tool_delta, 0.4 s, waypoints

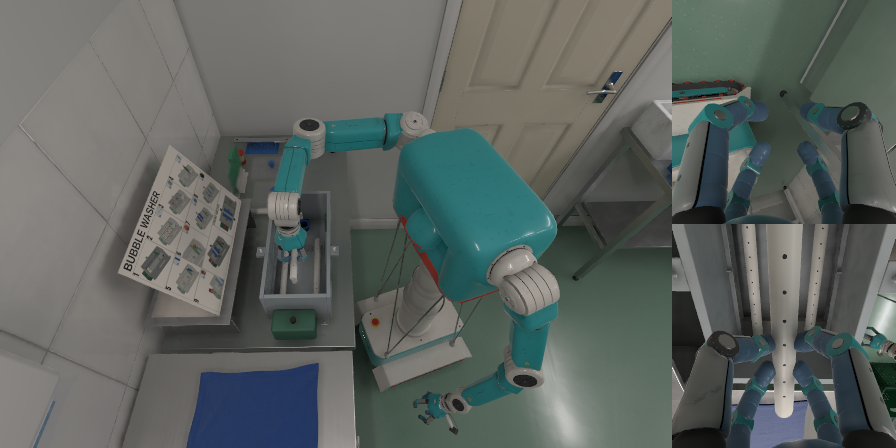R -130 854 520, 0 100 -1, 72 -1 -69, 23, tips 0 -17 121, 18 0 122, 0 18 122, -18 0 122. L 306 1469 211, -48 88 -1, -28 -16 -95, 40, tips 0 27 123, 26 0 123, 0 -26 123, -26 0 123. Base. Camera 1883, -1 81 59, 100 1 0

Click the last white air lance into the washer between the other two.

R496502615495498502485t500526482i462500467m500463468r536500470 L500500500500500500499t500500499i500500500m500500500r500500500 B500500500
